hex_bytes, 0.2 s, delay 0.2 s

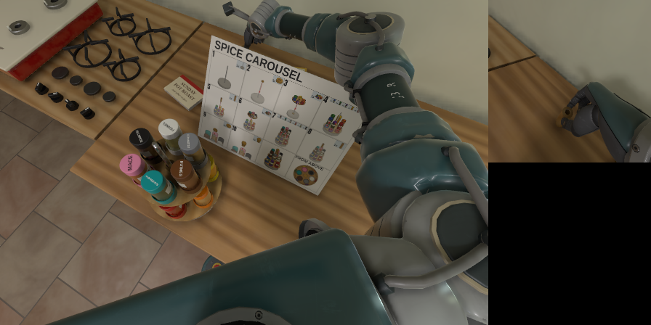R 5 569 702, -28 96 5, 15 -1 99, 9, tips 15 30 124, 15 64 125, 7 44 67, -10 40 59, -21 40 53. Base. Head -17 66. Camera 645, 0 91 41, 100 0 0

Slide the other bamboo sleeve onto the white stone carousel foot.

81F8037AE800800800FFF800800800800800800800800800800800800800800800800800800800800
